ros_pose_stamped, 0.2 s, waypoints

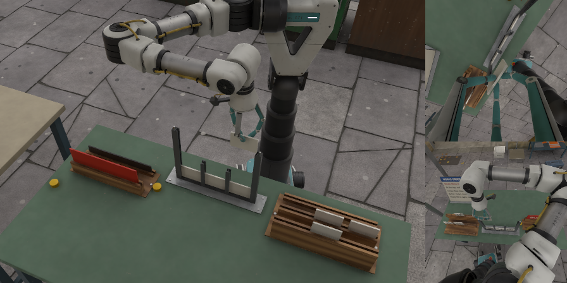R 347 -175 320, -5 7 -100, -93 36 7, 12, tips 0 -6 200, 13 8 201, -13 9 200. Base. Camera 1214 -247 1223, -68 -2 -73, -3 100 0
pose: {position: {x: 0.3471, y: -0.1746, z: 0.3196}, orientation: {x: -0.565, y: 0.824, z: 0.043, w: 0.000}}
gripper: {position: 0.0124}
thumb: {thumb_x: 0.0000, thumb_y: -0.0063, thumb_z: 0.1996}
index: {index_x: 0.0130, index_y: 0.0084, index_z: 0.2009}
middle: {middle_x: -0.0134, middle_y: 0.0087, middle_z: 0.1999}
base: {forward: 0.0000, left: 0.0000, turn_left: 0.000}

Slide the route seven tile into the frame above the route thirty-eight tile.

pose: {position: {x: 0.3469, y: -0.1749, z: 0.2986}, orientation: {x: -0.564, y: 0.825, z: 0.046, w: -0.002}}
gripper: {position: 0.0000}
thumb: {thumb_x: 0.0000, thumb_y: 0.0005, thumb_z: 0.1970}
index: {index_x: 0.0106, index_y: 0.0036, index_z: 0.2000}
middle: {middle_x: -0.0116, middle_y: 0.0046, middle_z: 0.1989}
base: {forward: -0.0001, left: -0.0002, turn_left: 0.000}
